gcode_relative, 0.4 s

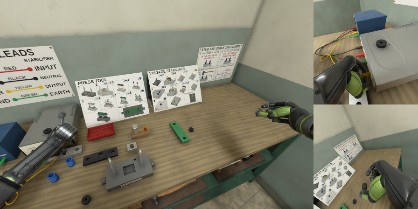R 499 -330 316, 66 57 -49, 65 -76 -1, 13, tips 17 27 106, 17 67 108, 7 43 74, -10 41 66, -22 39 60. L 467 541 25, 45 15 -88, 49 -86 10, 0, tips 15 -36 105, 18 -57 108, 7 -45 63, -11 -43 56, -22 -42 51. Base. Camera 106 8 601, 80 7 -59, 9 -100 0

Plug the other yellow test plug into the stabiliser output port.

T1 G91 G1 X1.6 Y0.6 Z-0.5 A0.0 B0.0 C0.0 S12.7
T2 G91 G1 X-8.1 Y-2.8 Z-2.3 A0.1 B0.1 C0.2 S0.2
M100 (base) 0.2 0.1 0.0
